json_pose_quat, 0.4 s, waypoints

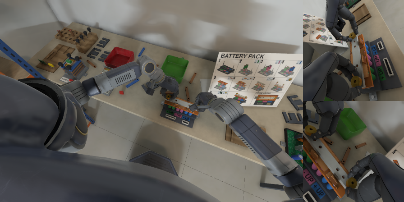R 450 -92 949, -1 0 -100, 94 34 -1, 17, tips 15 29 124, 23 60 125, 6 62 125, -10 40 59, -21 40 53. L 454 70 948, 0 -1 -100, -26 96 -1, 16, tips 16 -29 124, 23 -62 125, 5 -59 125, -10 -40 60, -21 -40 54. Base. Head 22 62. Camera 94 24 1558, 43 17 -88, 37 -93 0
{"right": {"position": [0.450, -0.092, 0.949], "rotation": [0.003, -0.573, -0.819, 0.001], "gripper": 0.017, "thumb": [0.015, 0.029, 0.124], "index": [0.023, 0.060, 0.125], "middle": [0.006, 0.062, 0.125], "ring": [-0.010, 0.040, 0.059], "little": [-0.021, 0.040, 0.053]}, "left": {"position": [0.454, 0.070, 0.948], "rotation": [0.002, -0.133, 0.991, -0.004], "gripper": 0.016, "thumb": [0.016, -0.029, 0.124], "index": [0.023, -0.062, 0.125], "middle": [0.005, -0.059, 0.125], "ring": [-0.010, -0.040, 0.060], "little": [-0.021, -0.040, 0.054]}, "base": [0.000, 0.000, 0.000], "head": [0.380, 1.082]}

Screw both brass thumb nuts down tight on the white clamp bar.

{"right": {"position": [0.450, -0.093, 0.949], "rotation": [0.003, -0.573, -0.820, 0.002], "gripper": 0.003, "thumb": [0.015, 0.028, 0.124], "index": [0.023, 0.061, 0.125], "ring": [-0.010, 0.040, 0.058], "little": [-0.022, 0.041, 0.053]}, "left": {"rotation": [0.002, -0.134, 0.991, -0.004], "gripper": 0.003, "thumb": [0.016, -0.028, 0.124], "index": [0.024, -0.063, 0.125], "middle": [0.005, -0.060, 0.125], "little": [-0.022, -0.040, 0.053]}, "head": [0.381, 1.082]}
